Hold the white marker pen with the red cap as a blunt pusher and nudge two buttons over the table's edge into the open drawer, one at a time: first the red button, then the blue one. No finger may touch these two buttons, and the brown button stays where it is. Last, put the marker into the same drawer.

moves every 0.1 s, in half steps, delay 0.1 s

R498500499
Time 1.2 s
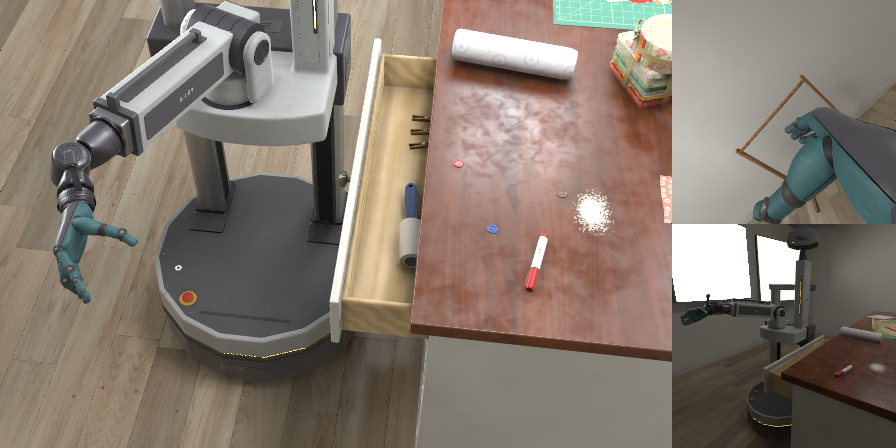C550 R394786471580508440440513421093t515490622i521603619m504605623r487605619l472601598e383784544

Rm500499500
Ri498500500m500485501r500493502l500498501
Ri496500500m500461494r500464501l501481507
Ri495500500m501443477r501442485l504457503
Rm502450466r503440464l509440482
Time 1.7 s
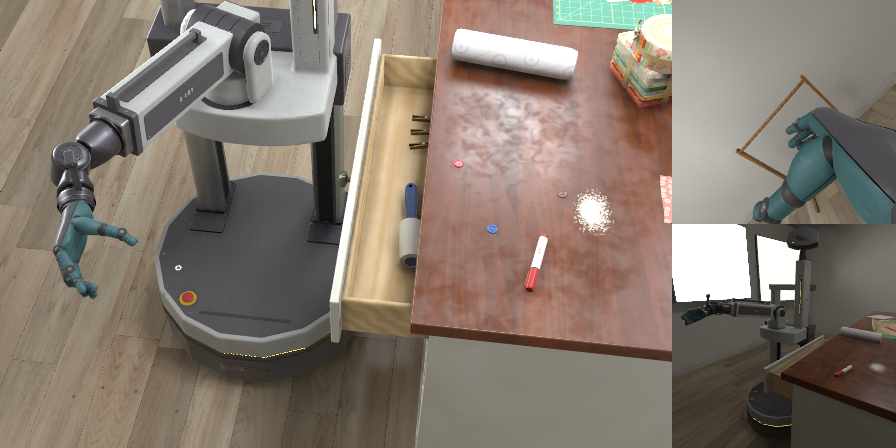C550 R394786471580508440440513421085t515490622i518603619m504576621r487581623l472589604e383784544

Rm502472471r504463462l509453467
Rm501490485r503485473
Rm501497494r501497492l502495488
Rr500499494l502498494
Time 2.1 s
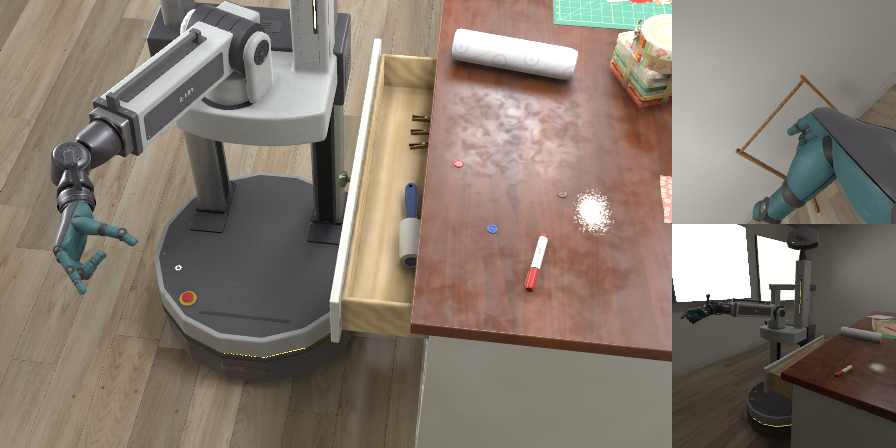C550 R394786471580508440440513421065t515490622i516603619m506537588r491532581l481533574e383784544

R514500483502496508500t500504500i500497501l501499497
R534496460502492523500t500508500i499494502
R556494448501486532500t500510500i499491502r500500499
R576492447501482539500t500510499i499490502
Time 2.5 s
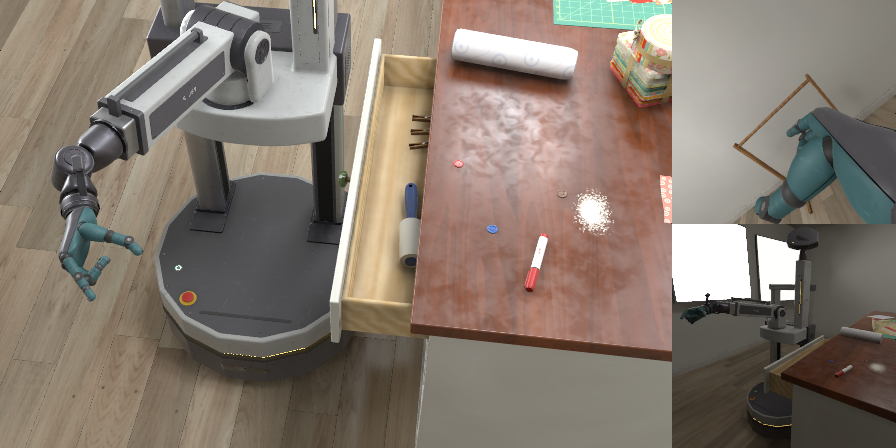C550 R401785465581520445443506418054t515498622i515597620m507536587r491531578l481532571e387781537

R591492452499480542500t500509496i500491498
R597492458498480539500t500511489i500492493
R600492465498480539500t500510487i500491488
R600494472497480537500t501509489i501491486
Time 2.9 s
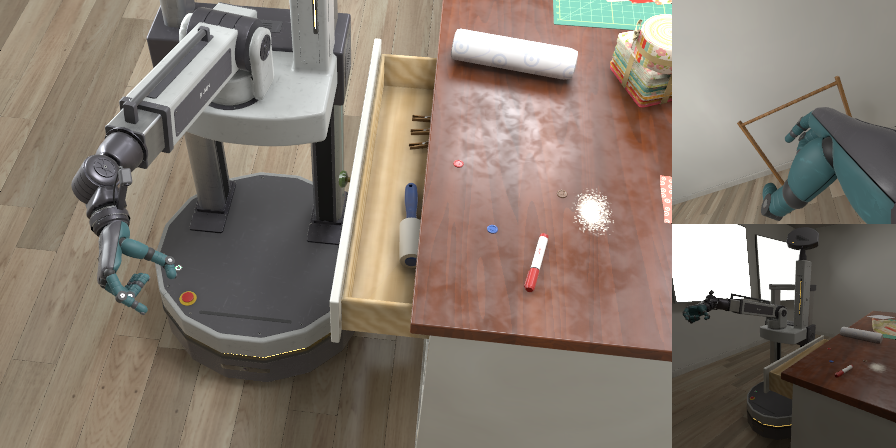C550 R422785455578545458458489410034t515512612i515585614m507536587r491531578l481532571e400773525

R601494478495480533500t501509493i502490491
R605494483495478533500t501509495i502490495
R604494487494480532500t500505499i500499500
R604496492493480529500t501506498i501495498m500500498r500500498l501500498
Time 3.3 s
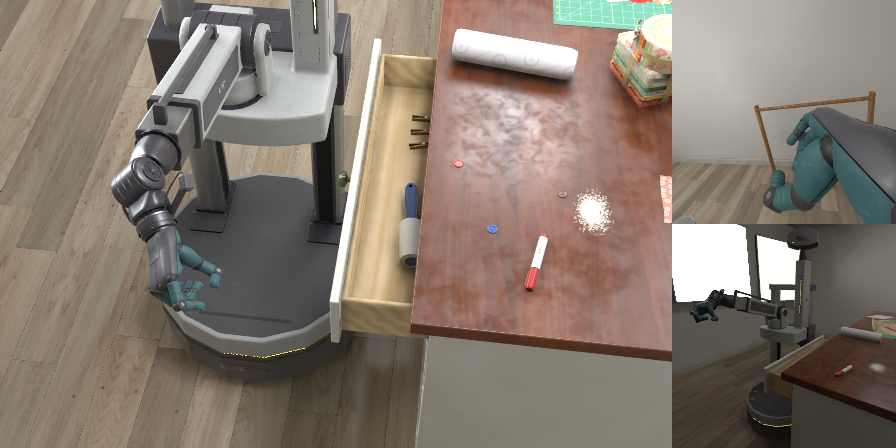C550 R445784452570563467477477406018t517522605i517574605m507536587r491531578l481532571e417767518

R603500496493480529500t500501499i500498500m499500500r500500499l501500500
R605500497491478528500t501503499i501495500
R604500502491480525500t500503499i500495499m500500499r500500499l501500500
R603500508489480524500t501509497i502490496m501499496r500499496l501499497
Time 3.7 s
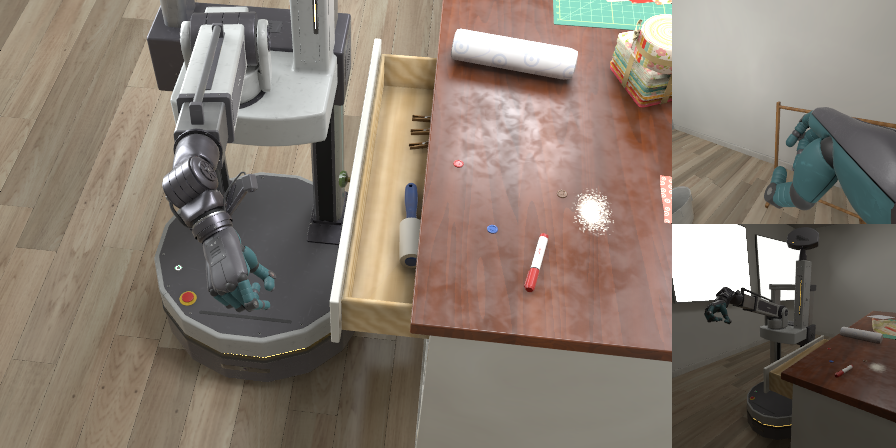C550 R466785451561575473495469405014t517525604i517571605m506536587r491531578l482532570e431764515

R602502512487480523500t500501500i500500501m500500501r500500501l500500501
R604506513485480523500t500498501i499503502r500500501
R602506517483480522500
R601508521481482521500
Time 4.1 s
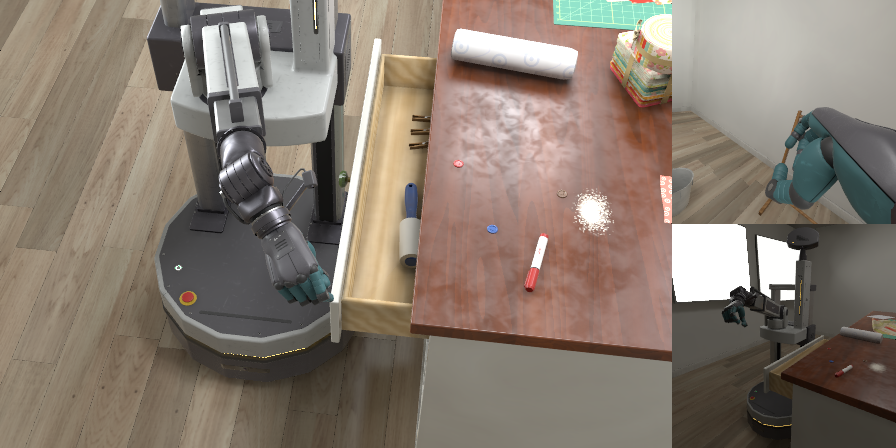C550 R492786455548583472519459411011t517527604i517569605m506536587r491531578l481532571e454763515

R601508525481482518500l501501500
R599510527481482518500
R596510529482482517500
R596512532482484517500
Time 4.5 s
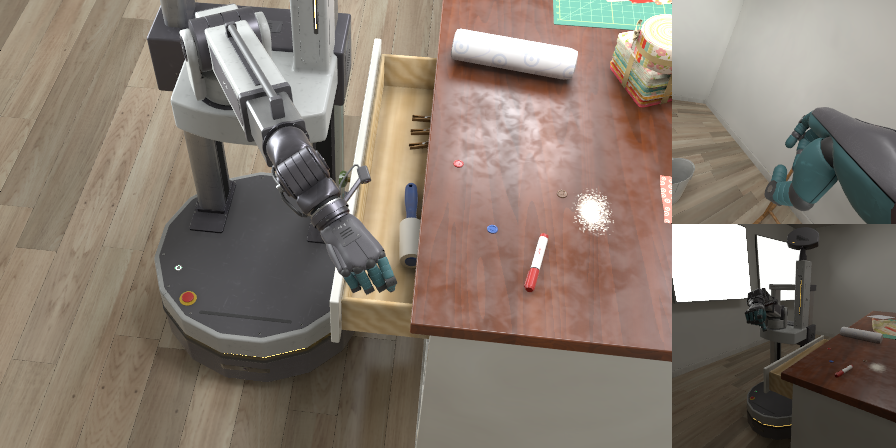C550 R512788460540585467535452420012t517526604i517570606m506536587r491531578l482532570e468765519

R595514534481484518500
R594514535482484520500
R595516538485484519500
R595516541487484520500
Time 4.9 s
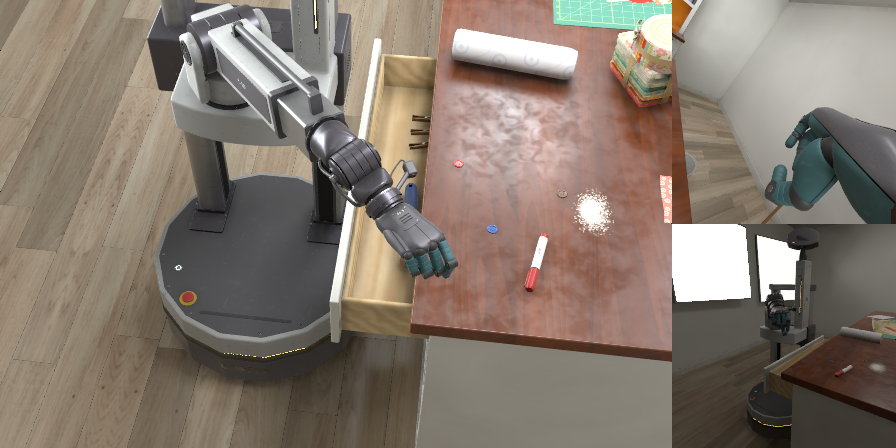C550 R533791467532586459552448432012t517526604i517570606m506536587r491531578l482532570e486767525

R593516544487484523500
R590518545489484524500
R592520546491484525500
R591522548491484528500
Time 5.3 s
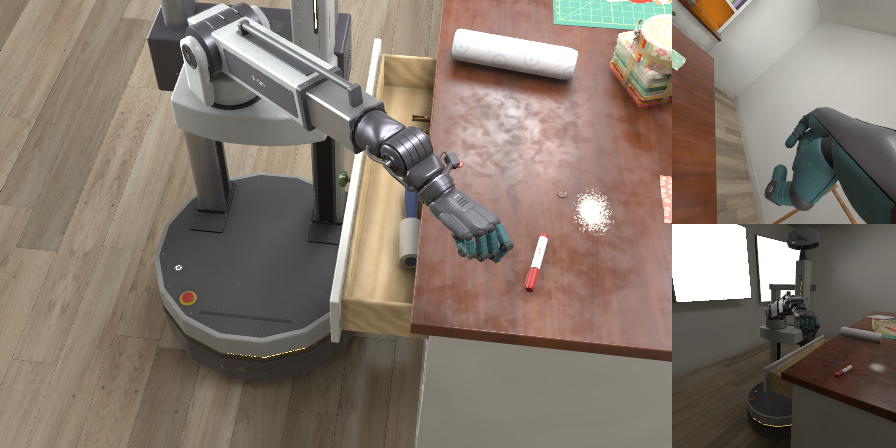C550 R554795477521586454569454444012t517526604i517570606m506536587r491531578l482532570e504769531

R588522548493484529500
R590522549495484530500
R588526548494482532500
R584532548492482531500
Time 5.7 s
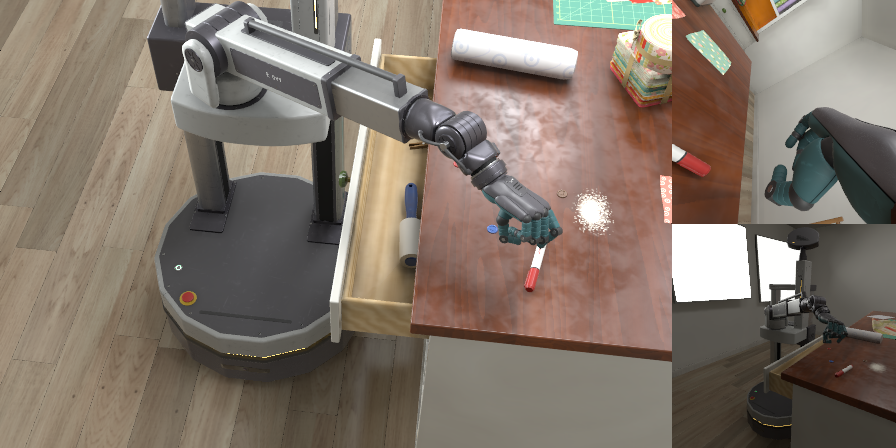C550 R577802489504587450586471458012t517526604i517570606m506536587r491531578l482532570e530769539

R575542547493484529500
R564552542496486528500
R544560531501488524500
R520560520505492518500
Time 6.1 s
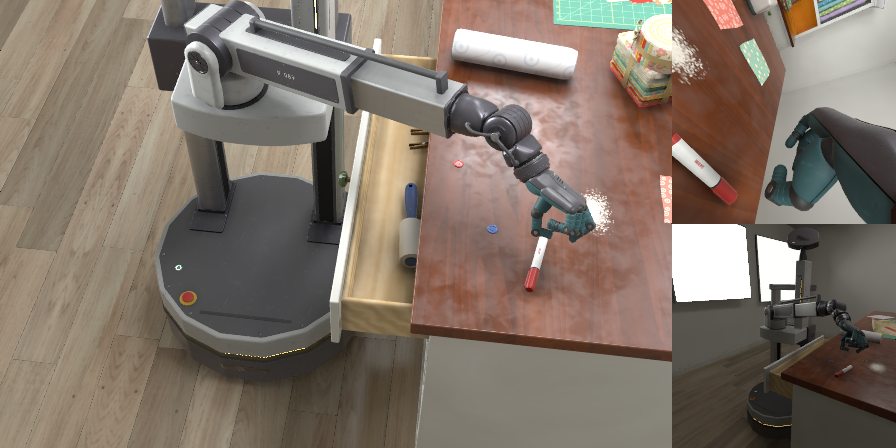C550 R590811498492584447594488467012t517526604i517570606m506536587r491531578l482532570e544772544

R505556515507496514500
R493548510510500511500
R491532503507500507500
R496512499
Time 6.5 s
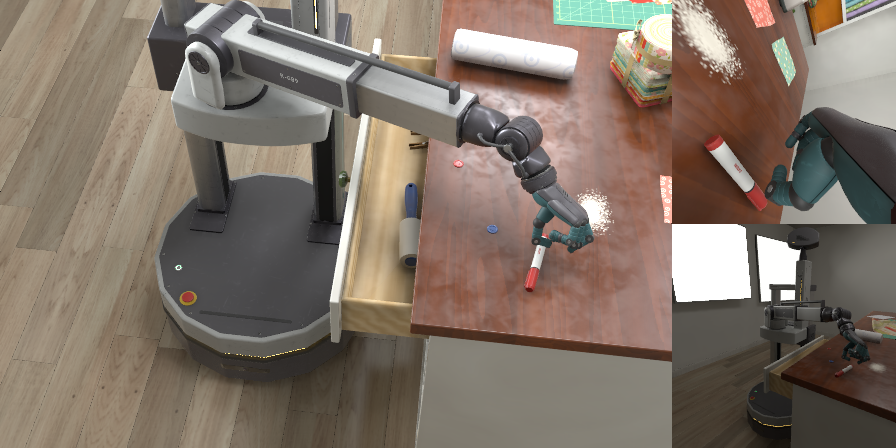C550 R591823501485586451595499469012t517526604i517570606m506536587r491531578l482532570e550779545

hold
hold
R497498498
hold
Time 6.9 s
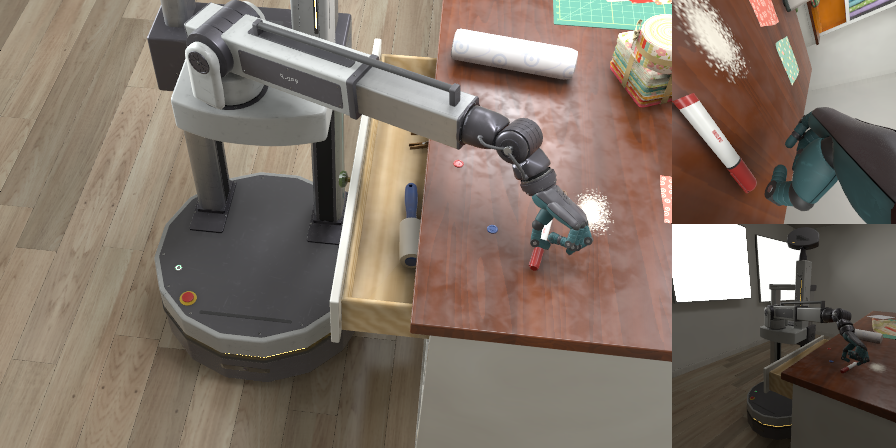C550 R590824501484586451595500469012t517526604i517570606m506536587r491531578l482532570e550780545

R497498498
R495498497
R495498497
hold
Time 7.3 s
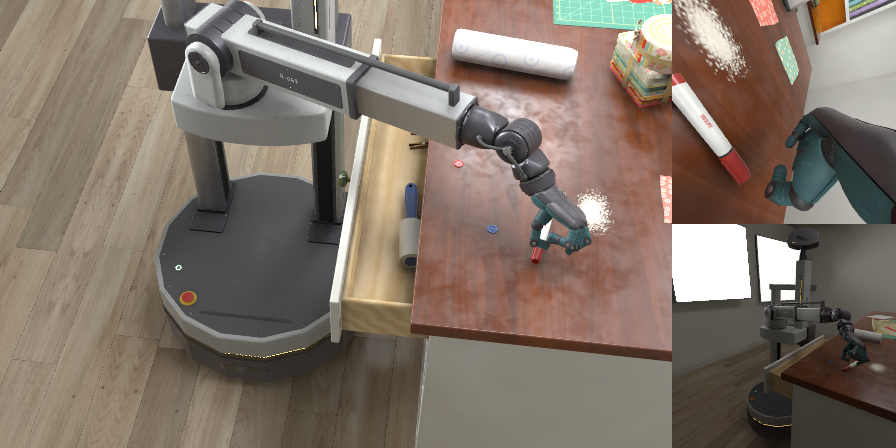C550 R590824501484586451595500469012t517526604i517570606m506536587r491531578l482532570e550780545

hold
R495504518503502499500
R491510539506506499500
R490512551507508497500
R491516557508506496500
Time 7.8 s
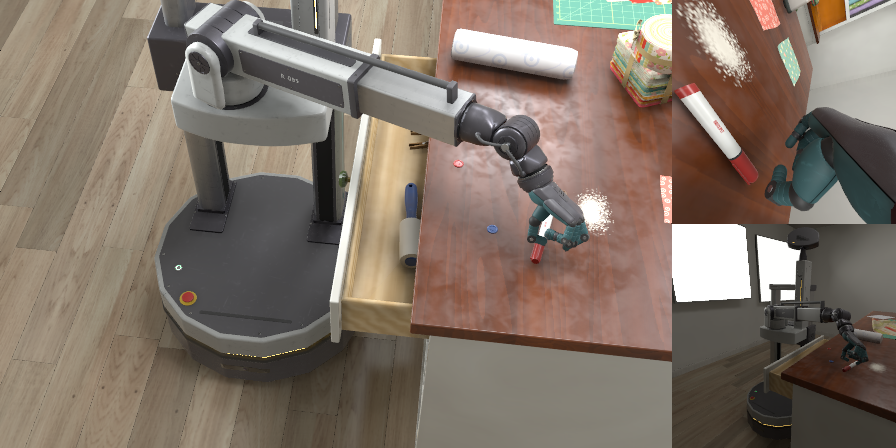C550 R589825505484587453595500467012t517526604i517570606m506536587r491531578l482532570e549781549

R490524548507504497500
R491530535
R497534519503502499500
R498532506
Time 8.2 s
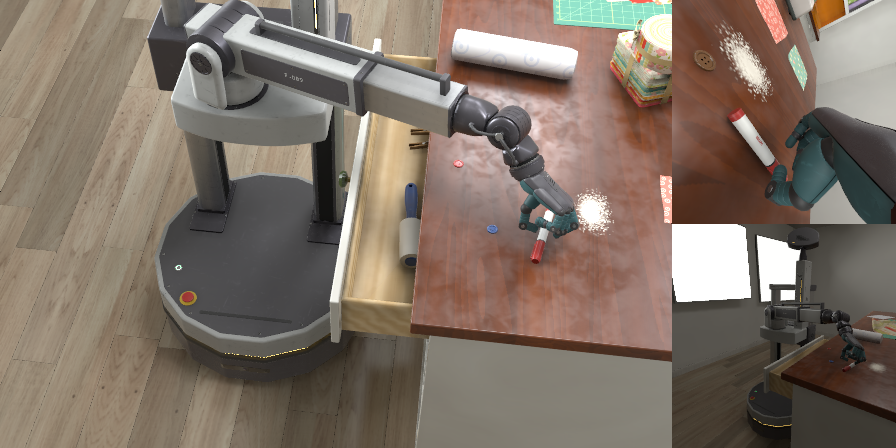C550 R588831517484589457593500464012t517526604i517570606m506536587r491531578l482532570e547786558

R497528501
R497520498
R498510499
R498504499
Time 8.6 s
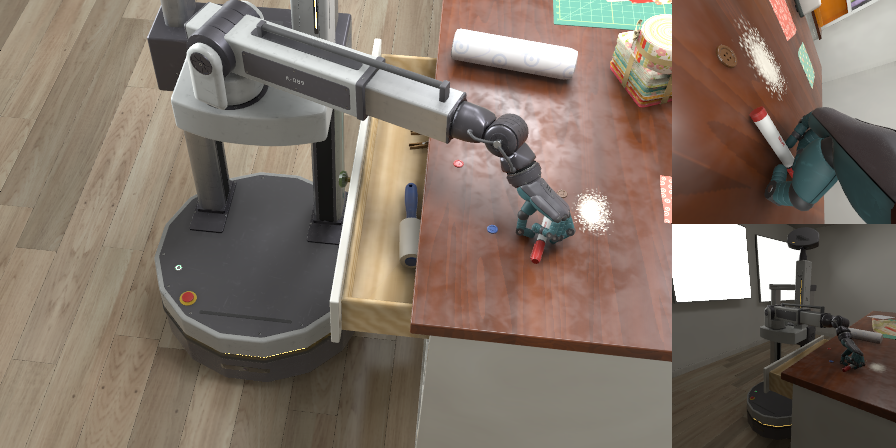C550 R588836517484589458593500464012t517526604i517569605m506536587r491531578l482532570e547790558

hold
hold
R498500499t500503500i500497500
Rt500505500i500496500
R497498498i500495500
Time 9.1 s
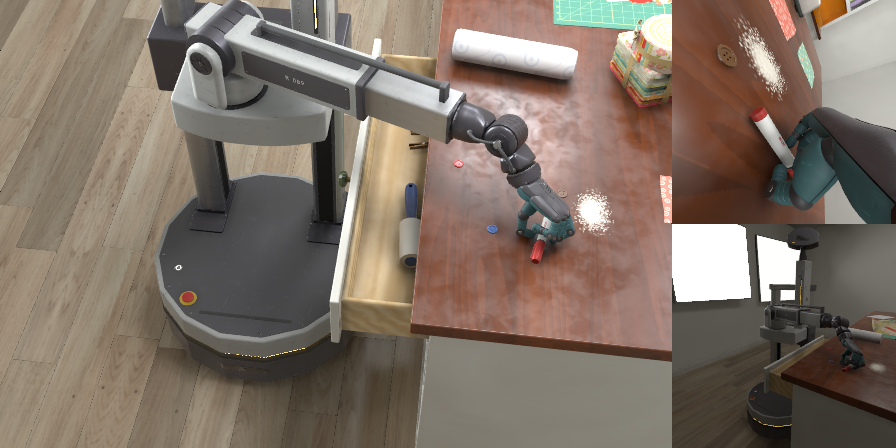C550 R588836517484589458593499464009t517528604i517568605m506536587r491531578l482532570e547790558

Ri500495500
Rt500502500i501495499
R498500499i501495499
Rt500502500i501495499
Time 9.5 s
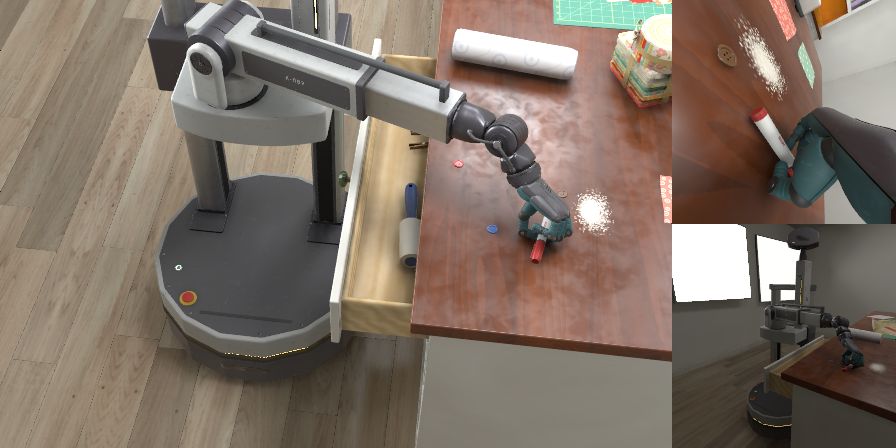C550 R588836517484589458593500464002t517532604i518562605m506536587r491531578l482532570e547790558

Ri500498500
Rt500501499i500499499m500500499r500500499
Rt501503498i501496498m500499497r500499496l501499497
Rm500498496l502499496
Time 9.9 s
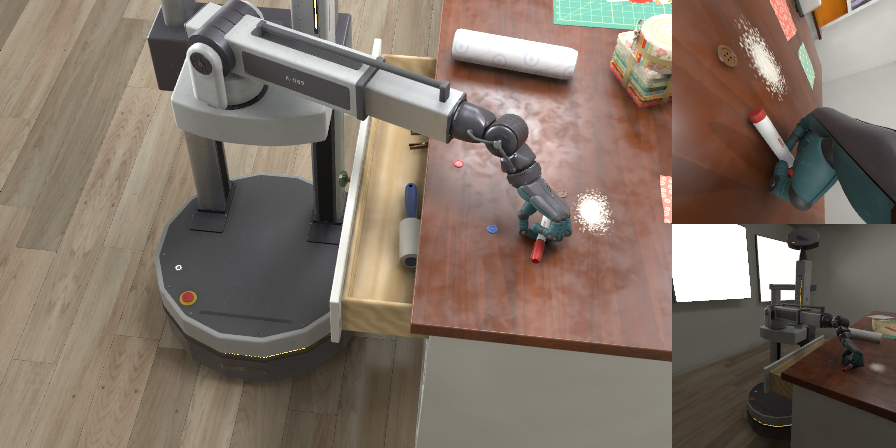C550 R588836517484589458593500464001t517533604i519561604m506536586r491531577l482532570e547790558

R498496499m501498496r500499496
R497480508500496500500m501498496r500499496l501499496
R494462520498488499500m500499496r500499496
R491456532497472498500m500499496r500499496l501500497
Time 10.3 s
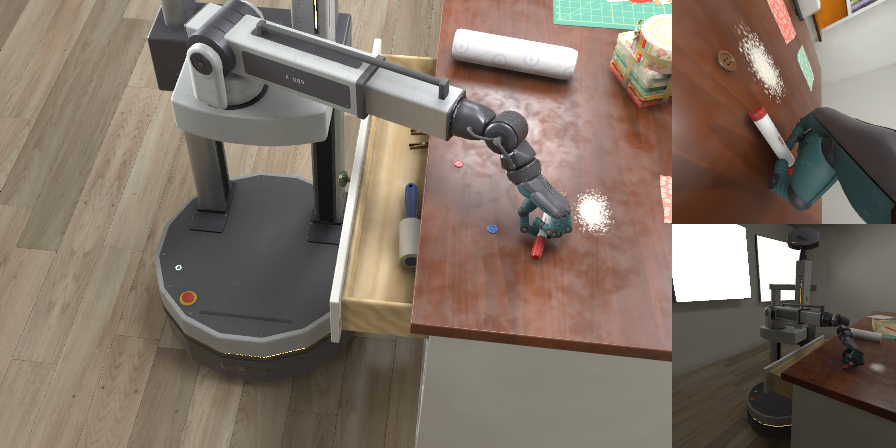C550 R587832520486589457595499468000t518534604i519561604m507533581r492530573l483531564e546787560

R489460538495458497500
R489466543496448495500m500500497r500500497l501500499
R486478546496444495500t499502499i500495498m500500497r500500496l501500498
R486484546494444494500t499503498i500494497m500500496r500499496l501500497
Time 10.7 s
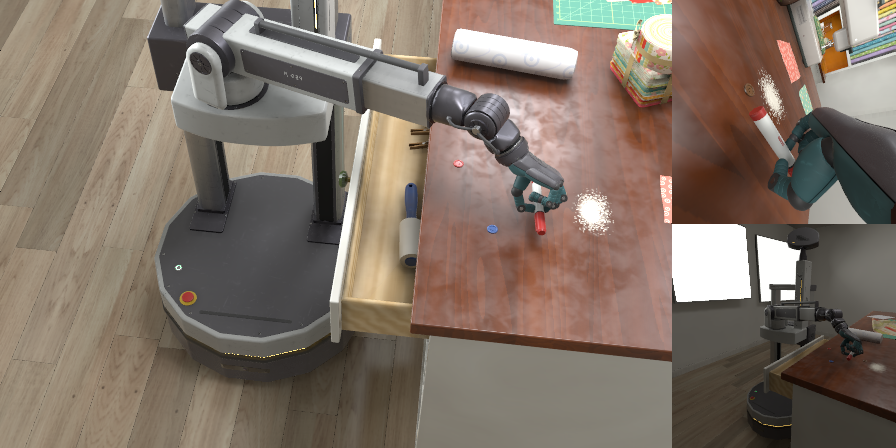C550 R586825529505587452600496504000t518534604i519561605m507533577r492529570l483531562e535782562

R488490544493444496500t500504498i501493497m500499496r500499496
R488496544495444497500i501493496m500499496r500500496l500500498
R489498543496444495500t500505498m500500496l500500498
R489500543496442495500r500500497
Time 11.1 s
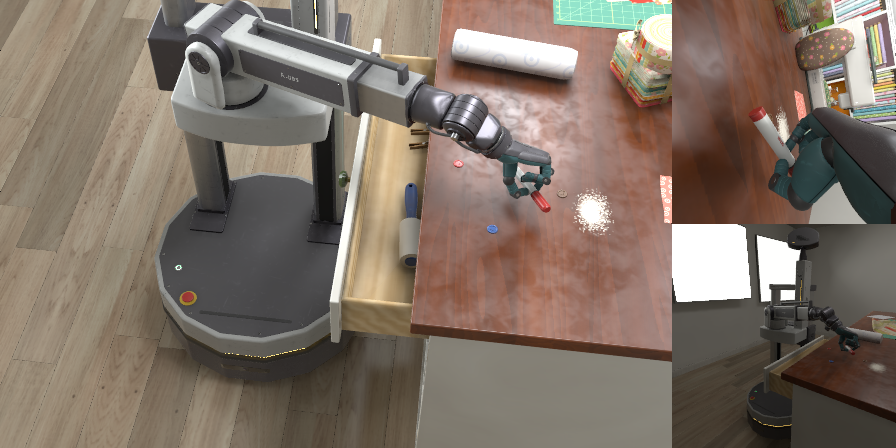C550 R585824539525585453591495541000t518534604i518561604m507532572r492529566l483531558e528782562

R489500543496444495500r500500497
R489500543496442495500
R490500541495444497500
R490500541495444497500
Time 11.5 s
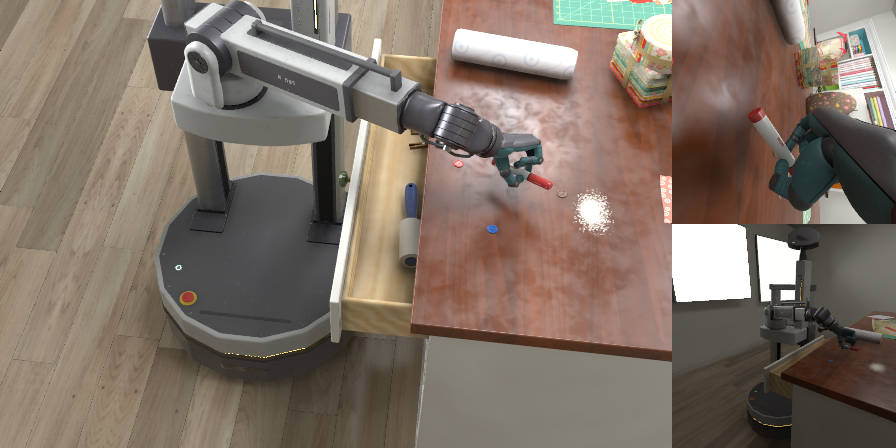C550 R583824550548581467562496579000t518534604i518561604m507533570r492529564l483531557e525784558

R489502543496442495500
R490504544496444495500
R490506544495446497500
R490508544497450498500
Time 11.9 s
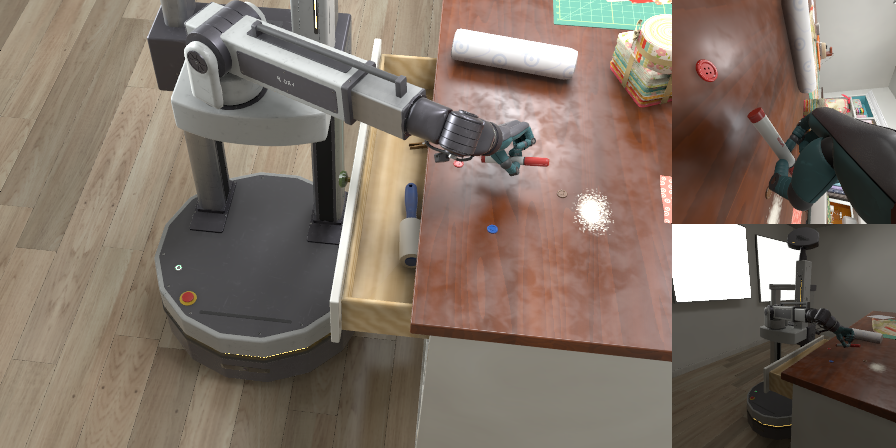C550 R582824561561578487524498597000t518534604i518561604m507533570r492529564l483531557e528785555

R492510541498458499500
R494516539498468499500
R494518534498480499500
R496512521500490500500t500504497i501494497m500500499
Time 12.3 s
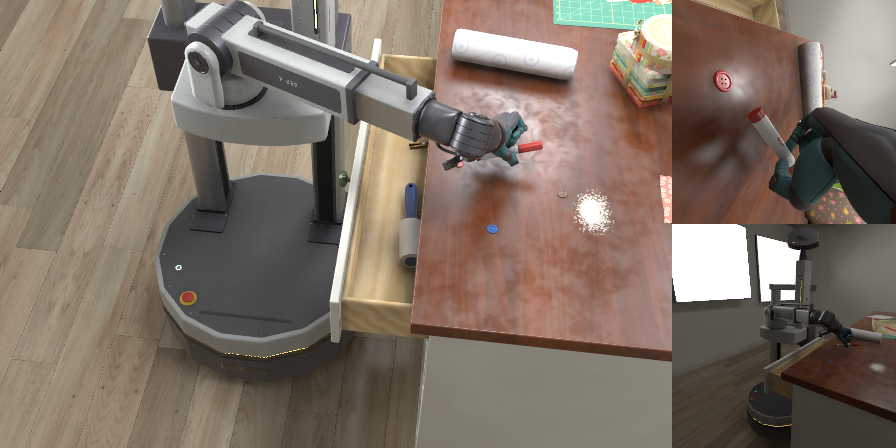C550 R581828571563577500500500600000t517534604i518561604m507533570r492529564l483531557e532787557

Rt500502498i501496498m500500501
Rt500501498m500500503r499501500l501500503
Rt500501499i501496498m500500504r499501502l501500504
Rm500500504r499501502
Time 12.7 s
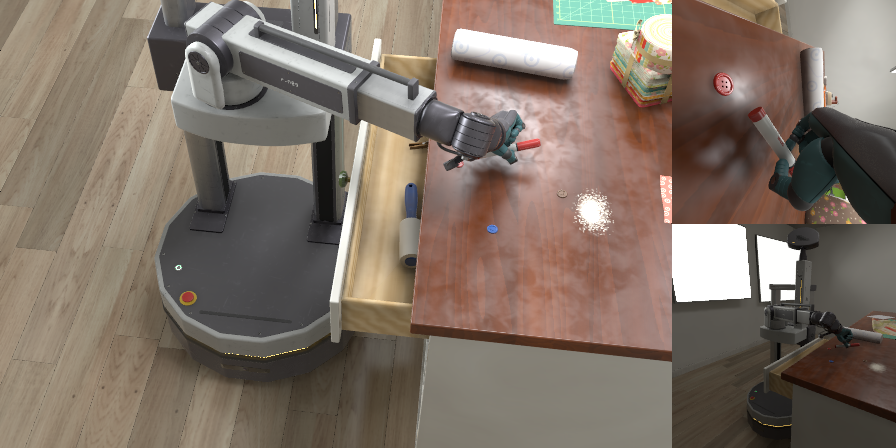C550 R581828572563578501498500600000t518534604i519561605m507533573r492529566l483531558e532788557

R493502496r500500502l501500503
R489508495500502500500
R489510495
R489508495499502502500
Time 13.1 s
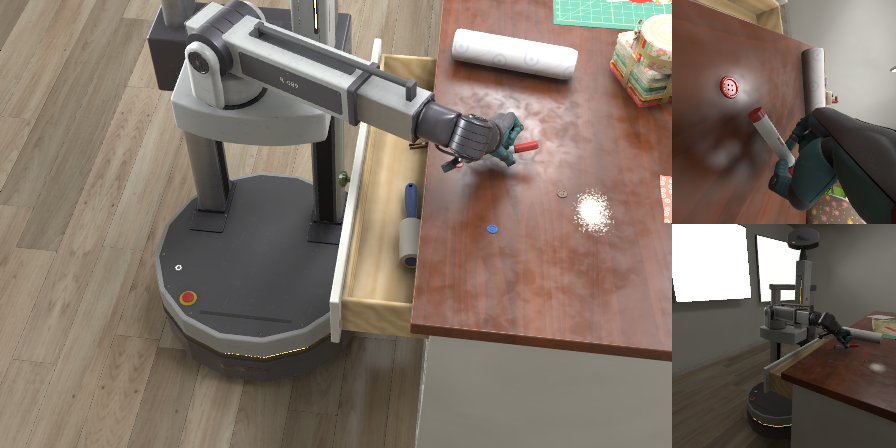C550 R580830571563578501499500600000t518534604i519561605m507533575r492529568l483530561e531789557

R489508495
R489508495m500501501l501501502
R488506497502500501500
R487504498
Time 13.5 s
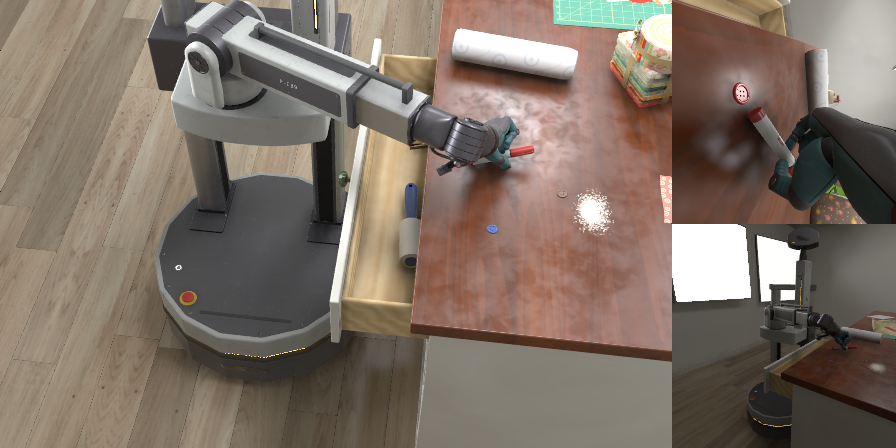C550 R577832571562578500500500600000t518534604i519561605m507533576r492529569l483531561e529791557

R484500499
R478498497
R471498497
R465500499
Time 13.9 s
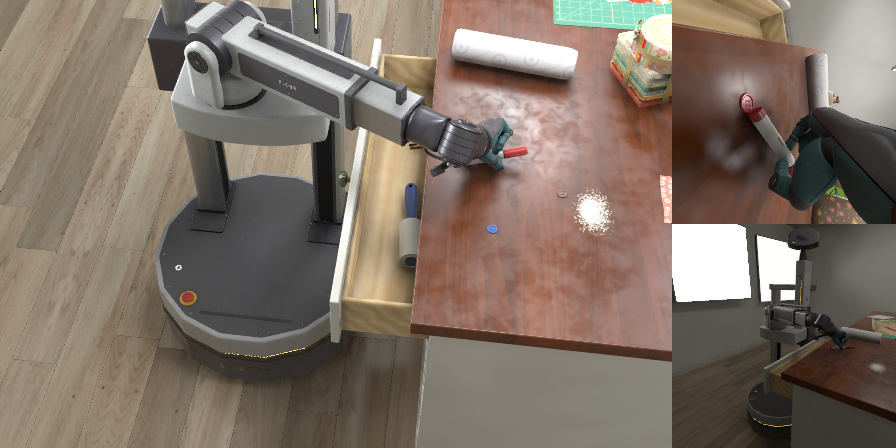C550 R573832571562578500500500600000t518534604i519561605m507533576r492529569l483531562e525791557

R459500497
R453498498
R452498497
R452500497
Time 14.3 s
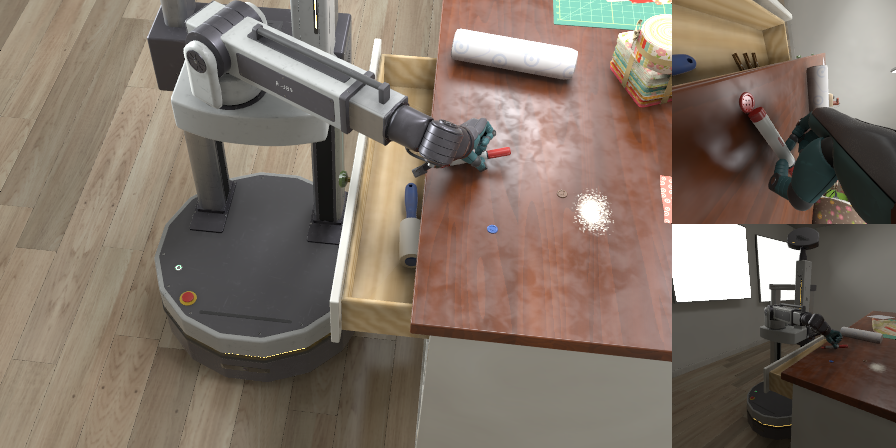C550 R563832570562578500500500600000t518534604i519561605m507533576r492529569l483531562e516791558

R456500498
R459498497
R465498499
R469498499
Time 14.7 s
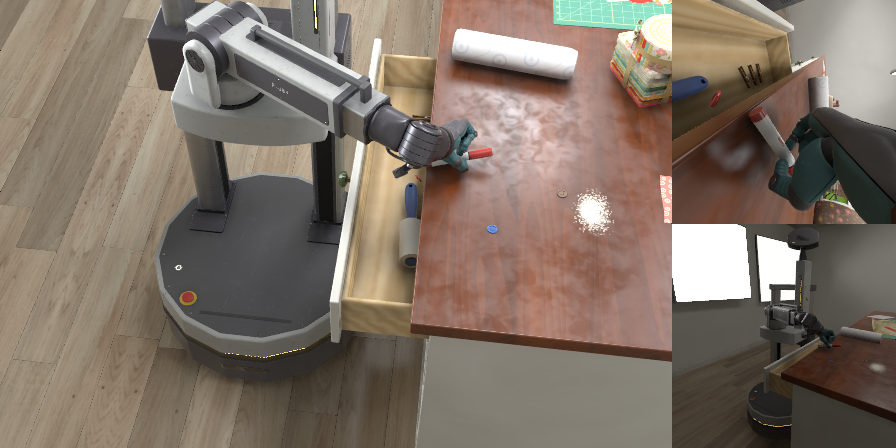C550 R556832570562578501500500600000t518534604i519561605m507533576r492529569l483531562e510791558

R482500498
hold
hold
hold
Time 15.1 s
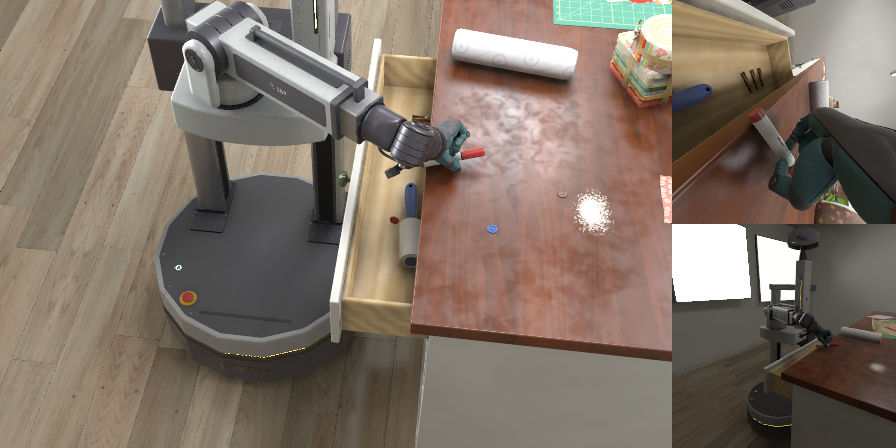C550 R553832570562578501500499600000t518534604i519561605m507533576r492529569l483531562e506791559

hold
hold
hold
hold
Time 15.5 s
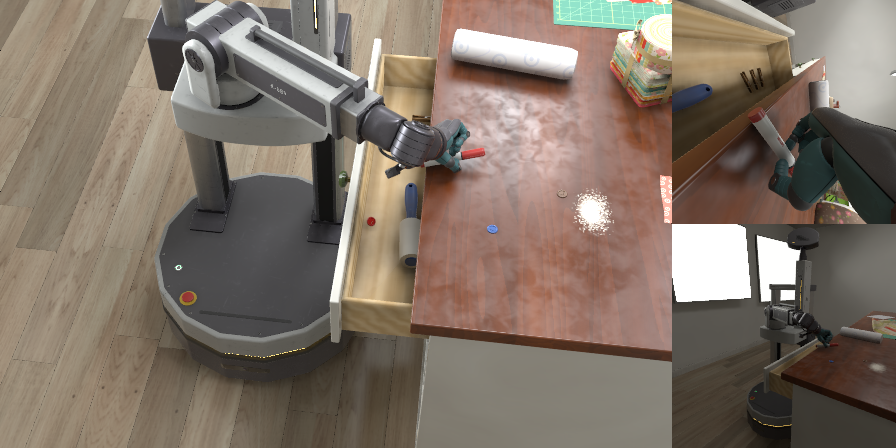C550 R553832570562578501500499600000t518534604i519561605m507533576r492529569l483531562e506791559

R497498498
hold
hold
hold
R510482485500502500500
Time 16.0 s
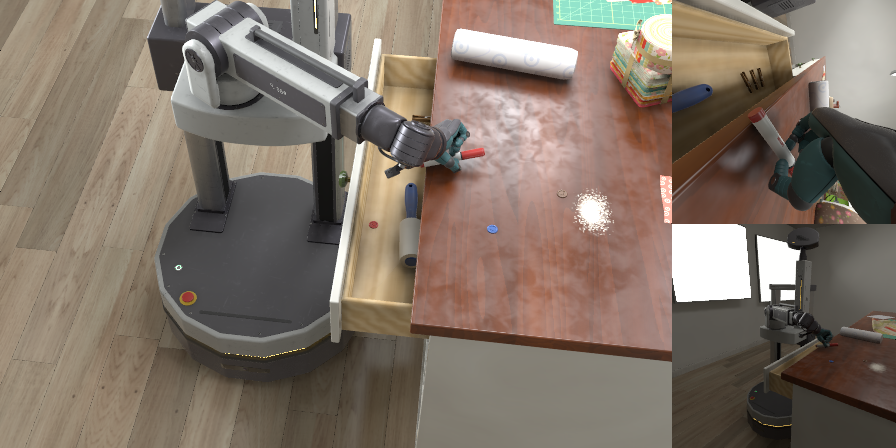C550 R553832570562578501500499600000t518534604i519561605m507533576r492529569l483531562e506791559

R523466469500504500500
R536464452500506500500
R549472436499506497500
R558482426499508497500
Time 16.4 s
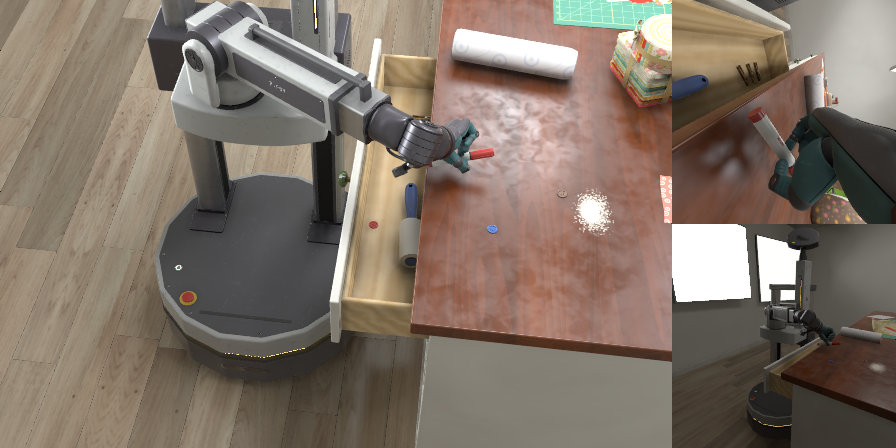C550 R558827564562579499502500600000t518534604i519561605m507533576r492529569l483531562e511786554

R562490421500510500500
R563496419500512500500i501495497m500500499r499500498l501500500
R564498417499512497500t500503498i501494497m500499498r499500497l501500499
R562500421499510497500m500499496r500500496l500500498
